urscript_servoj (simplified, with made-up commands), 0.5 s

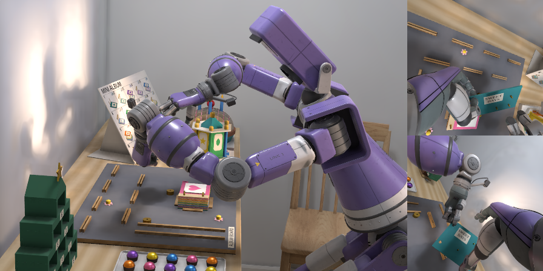R joints 139 30 -89 121 49 -72 61, 535 35 241, 43 -1 -90, 74 57 35, 96, tips 15 -13 123, 24 106 124, 7 106 125, -10 40 66. L joints 99 31 -37 76 89 -103 86, 567 93 171, -44 -82 -38, -51 -13 85, 0, tips 17 -39 106, 19 -51 108, 7 -45 63, -10 -42 56. Torso joints 329. Base. Camera 365 1854 763, 4 -96 -28, -100 -5 6
right: servoj([2.4276, 0.5242, -1.5532, 2.1048, 0.8562, -1.2486, 1.0615])
right: rq_move(0)
right: set_thumb([0.015, -0.013, 0.123])
right: set_index([0.024, 0.106, 0.124])
right: set_middle([0.007, 0.106, 0.125])
right: set_ring([-0.010, 0.040, 0.066])
left: servoj([1.7235, 0.5386, -0.6469, 1.3277, 1.5581, -1.7956, 1.4986])
left: rq_move(255)
left: set_thumb([0.017, -0.039, 0.106])
left: set_index([0.019, -0.051, 0.108])
left: set_middle([0.007, -0.045, 0.063])
left: set_ring([-0.010, -0.042, 0.056])
set_torso([0.329])
set_base([0.000, 0.000, 0.0000])

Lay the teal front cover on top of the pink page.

right: servoj([2.4266, 0.4975, -1.5567, 2.0932, 0.8109, -1.2427, 1.0690])
right: set_ring([-0.010, 0.041, 0.065])
left: servoj([1.7390, 0.6203, -0.7010, 1.2790, 1.7554, -1.7996, 1.5652])
left: set_thumb([0.020, -0.055, 0.095])
left: set_index([0.022, -0.035, 0.096])
left: set_ring([-0.010, -0.041, 0.057])
set_base([0.000, 0.000, -0.0001])
